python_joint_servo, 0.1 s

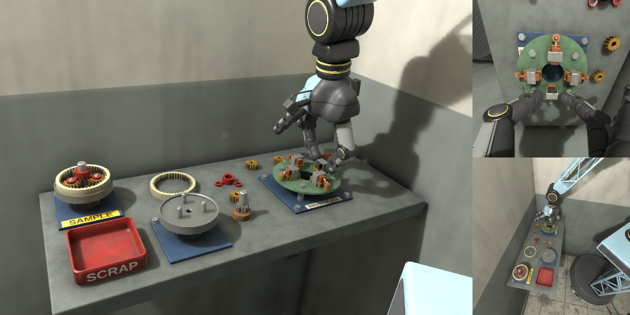R joints -44 29 -7 114 -9 33 -1, 565 347 70, 14 -7 -99, 68 73 5, 29, tips 0 -27 176, 30 125 157, 0 25 178, -30 125 157. Torso joints 493. Camera -152 310 411, 85 26 -46, 33 -94 7
arm.servo_j([-0.762, 0.514, -0.117, 1.991, -0.156, 0.572, -0.026])
arm.gripper.move(0.029)
arm.move_thumb(0.000, -0.027, 0.176)
arm.move_index(0.030, 0.125, 0.157)
arm.move_middle(0.000, 0.025, 0.178)
arm.move_ring(-0.030, 0.125, 0.157)
torso.move(0.493)

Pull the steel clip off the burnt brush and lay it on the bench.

arm.servo_j([-0.762, 0.527, -0.117, 1.993, -0.157, 0.558, -0.023])
arm.gripper.move(0.022)
arm.move_thumb(0.000, -0.023, 0.176)
arm.move_middle(0.000, 0.020, 0.178)
